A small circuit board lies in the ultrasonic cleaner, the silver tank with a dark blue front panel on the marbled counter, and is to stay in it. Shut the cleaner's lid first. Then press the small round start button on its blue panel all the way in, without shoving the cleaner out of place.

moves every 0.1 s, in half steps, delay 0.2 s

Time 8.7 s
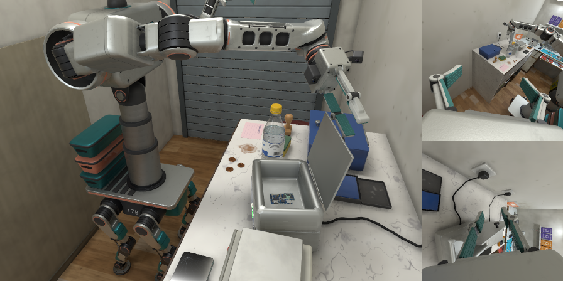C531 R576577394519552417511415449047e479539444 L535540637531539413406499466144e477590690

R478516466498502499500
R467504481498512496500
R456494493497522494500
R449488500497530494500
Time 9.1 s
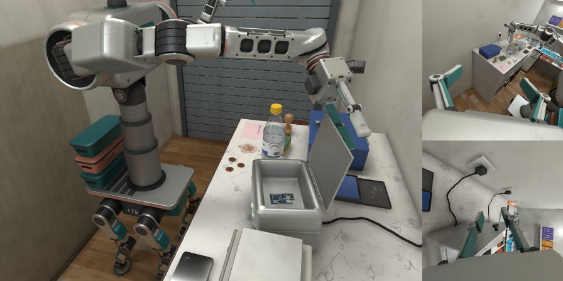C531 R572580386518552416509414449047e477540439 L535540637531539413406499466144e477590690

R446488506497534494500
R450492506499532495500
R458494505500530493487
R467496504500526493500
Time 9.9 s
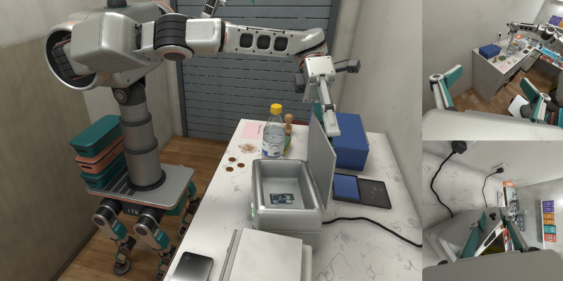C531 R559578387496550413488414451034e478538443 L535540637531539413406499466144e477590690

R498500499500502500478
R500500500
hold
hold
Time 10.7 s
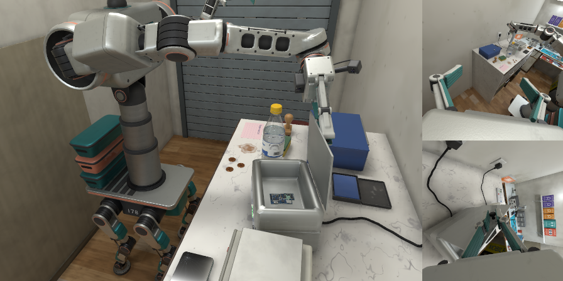C531 R559578387494550414487414451017e479539444 L535540637531539413406499466144e477590690

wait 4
R490500501501504494500
R478500501502510489500
R463502504503518479500
R451504504504524470500
R446508506505528464500
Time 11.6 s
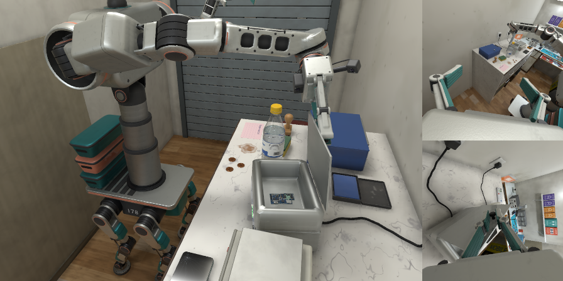C531 R556578387493551414480415451017e477536441 L535540637531539413406499466144e477590690

R444512504509530461500
R446516505511530460500
R446522506513528461500
R449526505514528460500
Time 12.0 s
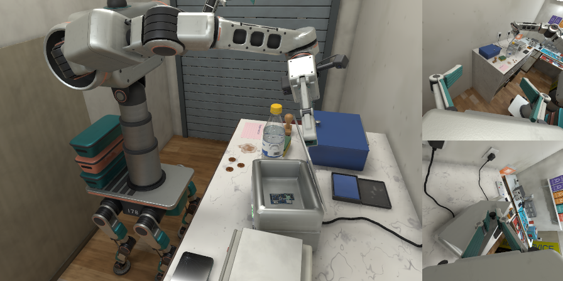C531 R548580387492555417458423453017e470531431 L535540637531539413406499466144e477590690

R450530506516526461500e446490438
R453532505519524460500e443488439
R456536504520520461500e438494436
R459540504523518460500e434508431
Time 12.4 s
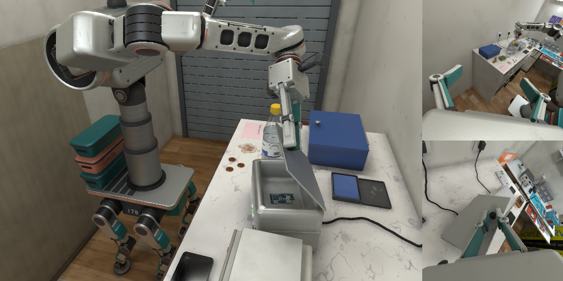C531 R539584388495565424432442456017e461529420 L535540637531539413406499466144e477590690

R462542506523516460500
R466546503523514460500
R470546503525512461500e426528436
R475546504523510465500e431532444
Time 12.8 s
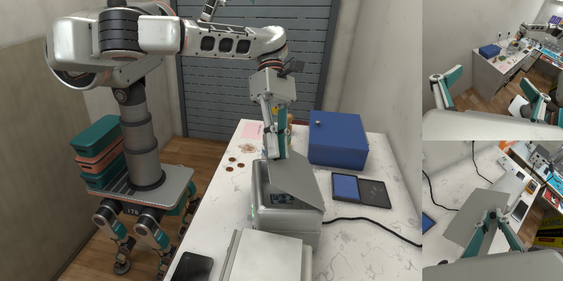C531 R533591388503573432418463456017e449531408 L535540637531539413406499466144e477590690

R480542502521508468500e438534452
R485536503518506473500e444532461
R489528503514502480500e457528470
R494520503511502485500
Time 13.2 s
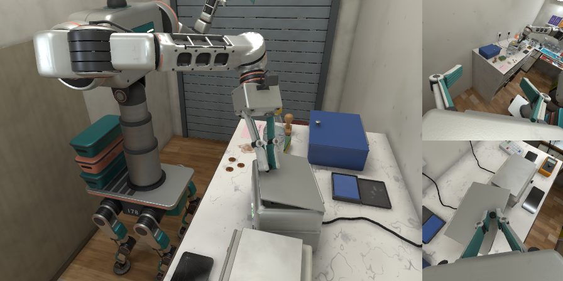C531 R529599388517580443410489457017e438537399 L535540637531539413406499466144e477590690

R496512502508500491500
R496508502506500494500
R498506503
R498506503502500497500
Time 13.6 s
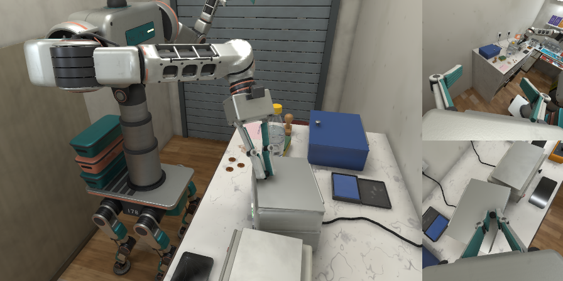C531 R528602388523582447410498457017e433540395 L535540636531539413406499466144e477590690

R498506503502500497500
R498506503502500497500
R498506503504500498516
hold
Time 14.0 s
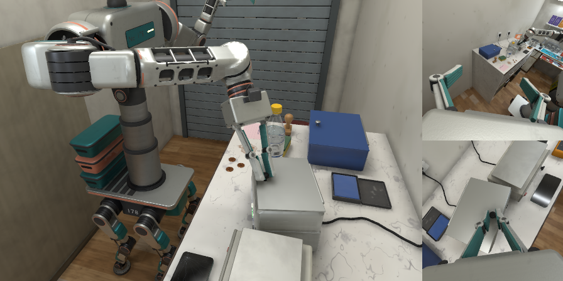C531 R528602388525582448409501458017e432542394 L535540637531539413406499466144e477590690

R498508503503500499500
hold
hold
hold
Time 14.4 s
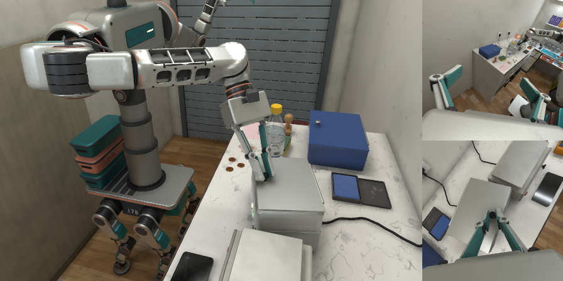C531 R528603388527582449409503458018e431542394 L535540637531539413406499466144e477590690

hold
hold
hold
hold
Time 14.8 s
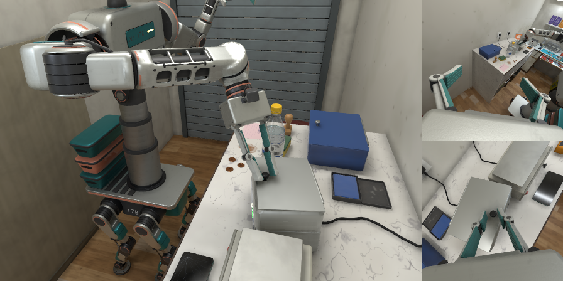C531 R528603389527582449409503458032e431542394 L535540637531539413406499466144e477590690

R488498512498492503500
R479488527496482507500
R463476543492472509500
R449468547488464509500
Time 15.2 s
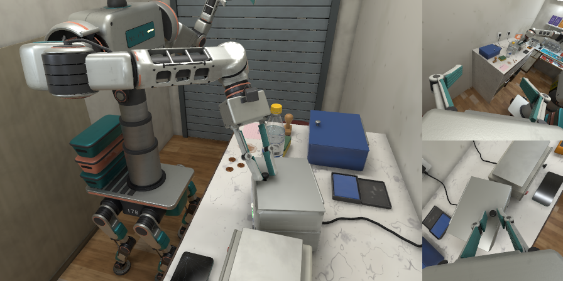C531 R527602391528582449411502454033e430542394 L535540637531539413406499466144e477590690

R435476532487460511500
R424492507486458513467
R428514477486458513500
R438532455486458513500
